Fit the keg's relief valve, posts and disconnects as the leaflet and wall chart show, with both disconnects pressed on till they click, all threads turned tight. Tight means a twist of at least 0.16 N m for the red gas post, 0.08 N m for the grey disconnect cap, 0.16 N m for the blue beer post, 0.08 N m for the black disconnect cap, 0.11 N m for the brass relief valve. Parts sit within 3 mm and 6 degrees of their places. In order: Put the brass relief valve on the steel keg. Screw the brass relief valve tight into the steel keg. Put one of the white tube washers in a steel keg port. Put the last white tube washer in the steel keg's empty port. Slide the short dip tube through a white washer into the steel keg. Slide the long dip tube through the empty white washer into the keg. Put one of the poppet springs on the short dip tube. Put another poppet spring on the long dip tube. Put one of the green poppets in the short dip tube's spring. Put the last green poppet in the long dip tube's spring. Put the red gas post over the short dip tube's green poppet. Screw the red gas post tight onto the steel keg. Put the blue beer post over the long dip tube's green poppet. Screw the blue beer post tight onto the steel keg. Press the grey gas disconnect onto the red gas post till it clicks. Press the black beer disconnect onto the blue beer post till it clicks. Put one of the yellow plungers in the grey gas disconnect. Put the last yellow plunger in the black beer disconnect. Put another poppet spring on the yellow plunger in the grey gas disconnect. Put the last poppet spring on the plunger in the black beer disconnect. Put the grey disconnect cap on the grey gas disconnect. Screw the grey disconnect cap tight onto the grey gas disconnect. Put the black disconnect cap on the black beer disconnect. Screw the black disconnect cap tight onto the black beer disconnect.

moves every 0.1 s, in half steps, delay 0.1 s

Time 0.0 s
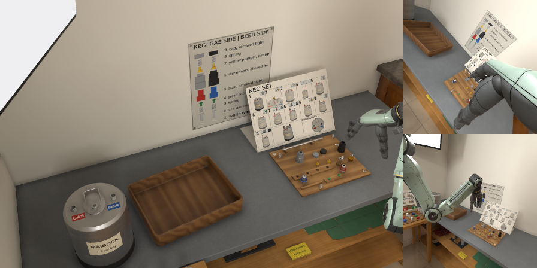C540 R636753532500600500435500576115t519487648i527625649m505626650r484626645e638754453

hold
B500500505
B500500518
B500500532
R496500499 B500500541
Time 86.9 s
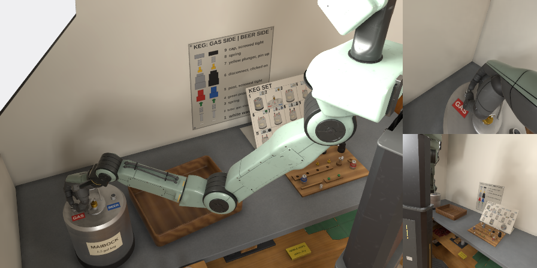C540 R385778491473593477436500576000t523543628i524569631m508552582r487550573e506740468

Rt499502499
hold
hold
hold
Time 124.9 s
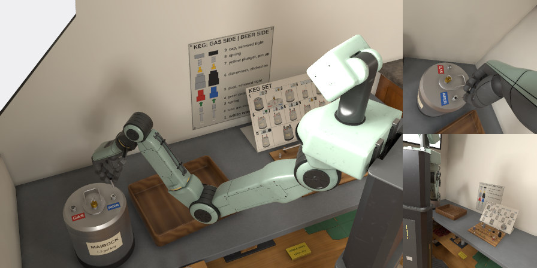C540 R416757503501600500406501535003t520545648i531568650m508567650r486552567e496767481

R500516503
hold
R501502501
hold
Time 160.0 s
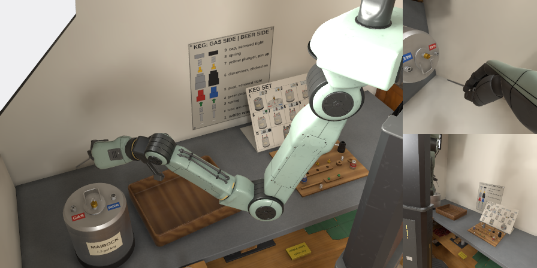C540 R417724501465544583408501461000t520551648i531565650m508562650r487550573e538739459

R499492501481512488500
R500492503480514490500
R502492504480514490500
R502492504481514488500
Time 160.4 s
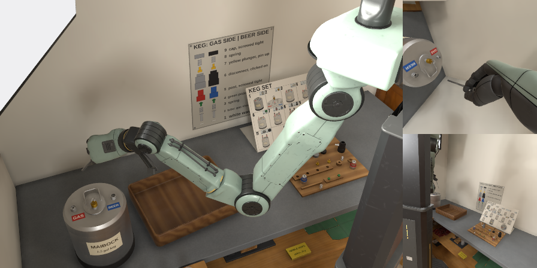C540 R418723502478559578405504470000t520551648i531565650m508562650r487550573e528736461

R499492504481514488500
R499494504481514488500
R499494504481514488500
R499492504481512488500
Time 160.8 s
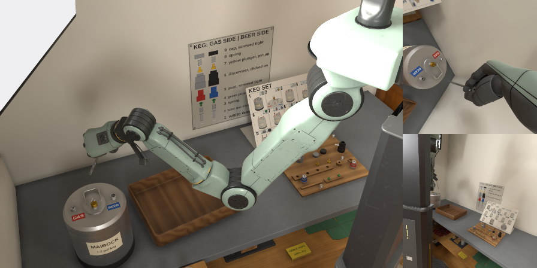C540 R418723502493573569402510480000t520551648i531565650m508562650r487550573e517729463

R500492506481512488500
R502494504481514488500
R502494504481514488500
R500492506481514491500
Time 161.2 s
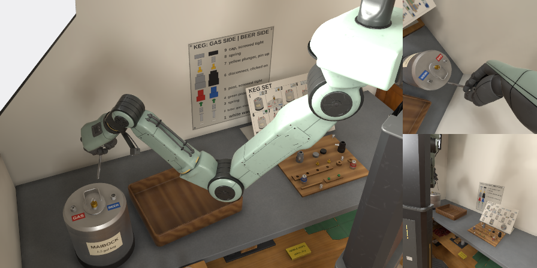C540 R419722502505581559402515487000t520551648i531565650m508562650r487550573e510725465

R500494506481514491500
R500494506481512488500
R500494506481512488500
R500494506481514488500
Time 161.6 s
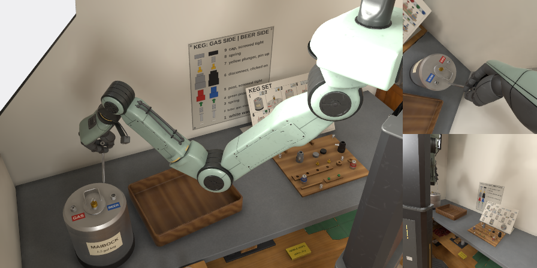C540 R420721503517587545403522494000t520551648i531565650m508562650r487550573e503718469

R500496506482512490500
R499496504485510492500
R502496504487508494500
R501496501490506496500
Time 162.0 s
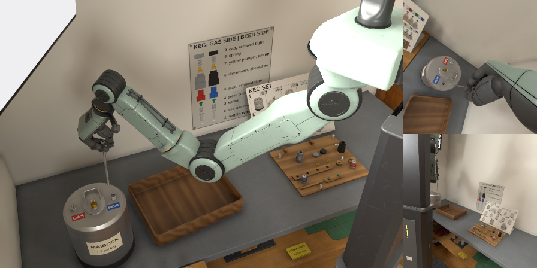C540 R420720504527591532404529500000t520551648i531565650m508562650r487550573e498713473

R501498501494504497500
hold
hold
R500500500
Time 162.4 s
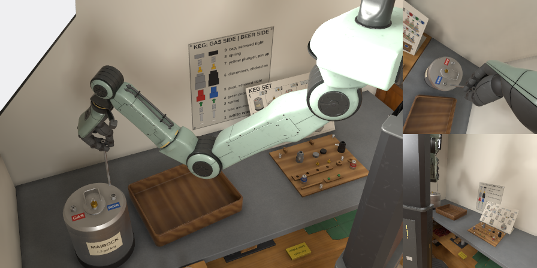C540 R420720504530591528405531501000t520551648i531565650m508562650r487550573e496710475

hold
hold
hold
hold
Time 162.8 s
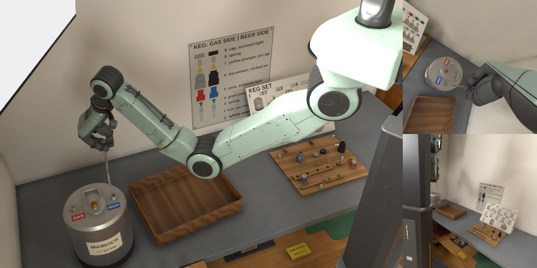C540 R420720504530591528405531501000t520551648i531565650m508562650r487550573e496711475

hold
hold
R501508496499500499500
R502516491498500496500
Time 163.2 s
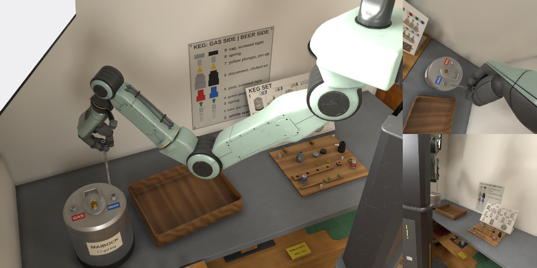C540 R420721503530591527405531501000t520551648i531565650m508562650r487550573e497711475

R501520490497500495500
R501518490
R501514493499500499500
R501512496499500499500
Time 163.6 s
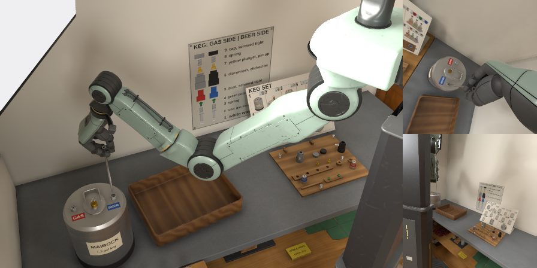C540 R421724501533591526406534500000t520551648i531565650m508562650r487550573e497711474

R500510497
R501508499
R500504500
hold
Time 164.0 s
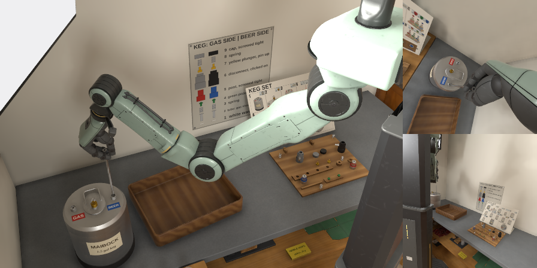C540 R421726501533591526406534500000t520551648i531565650m508562650r487550573e498712474

R500500500
hold
hold
hold
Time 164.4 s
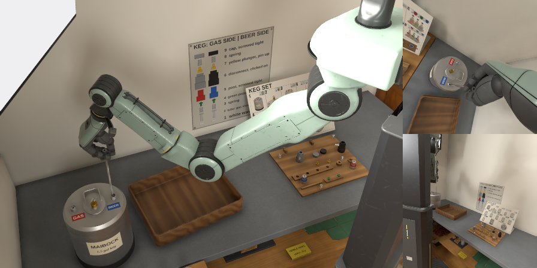C540 R421726501533591526406534500000t520551648i531565650m508562650r487550573e498712474

hold
R503500500
R504502498
R505504497
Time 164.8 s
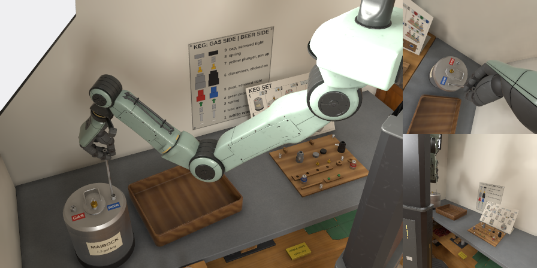C540 R421727501533591526406534500000t520551648i531565650m508562650r487550573e498713474

R504502496
R503500497
hold
hold
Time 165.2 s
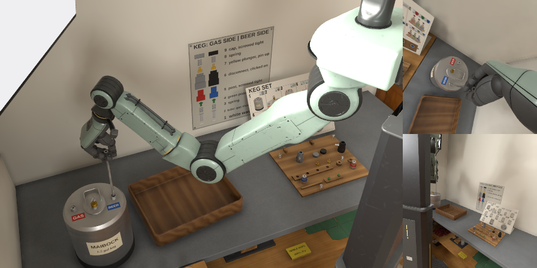C540 R422727500533591526406534500000t520551648i531565650m508562650r487550573e499713473

hold
hold
hold
hold
